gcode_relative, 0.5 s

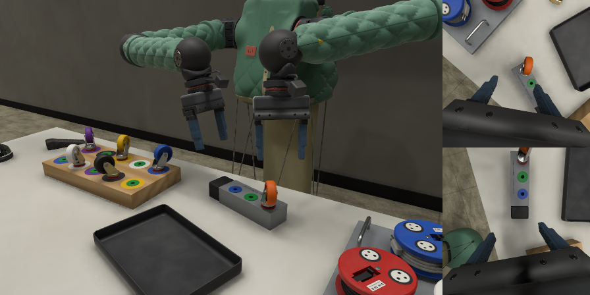R 787 331 134, 2 29 -96, 99 13 6, 90. L 787 532 151, 16 17 -97, 66 -75 -2, 75. Camera 1358 891 428, -68 -63 -37, -68 74 -1

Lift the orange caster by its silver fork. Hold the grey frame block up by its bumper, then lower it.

T1 G91 G1 X13.1 Y23.6 Z-49.5 A2.5 B3.6 C-10.8 S90.0
T2 G91 G1 X21.4 Y-13.3 Z-15.1 A-0.2 B-1.8 C4.0 S75.0
